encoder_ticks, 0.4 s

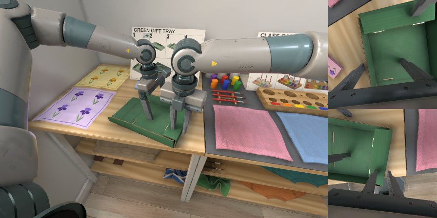R joints 105 5 -92 107 -76 85 -74, 459 89 62, 0 0 -100, -10 -99 0, 32. L joints 119 43 -125 110 -72 62 139, 580 222 20, 5 -14 -99, -99 13 -7, 126. Torso joints 498. Base. Head 20 42. Camera 132 29 450, 70 25 -67, 34 -94 0
3244,2109,997,3264,1181,3014,1210,32,3407,2539,629,3301,1232,2757,3628,126,498,0,0,2048,2276,2526

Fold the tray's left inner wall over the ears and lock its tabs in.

3234,2111,989,3266,1177,3010,1210,32,3403,2549,619,3323,1195,2727,3651,128,497,0,0,2048,2275,2525
